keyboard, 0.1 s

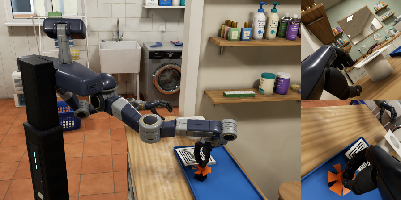R 240 721 1105, -1 100 1, -50 -1 86, 17, tips 15 28 125, 24 59 125, 6 61 126, -10 43 56, -22 41 51. L 111 721 1605, 78 58 -23, -55 82 16, 54, tips 15 -13 124, 21 -81 125, 4 -81 125, -12 -82 122, -27 -84 109. Base. Camera 815, 1 37 93, 100 -2 0

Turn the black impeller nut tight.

R> f1 x15
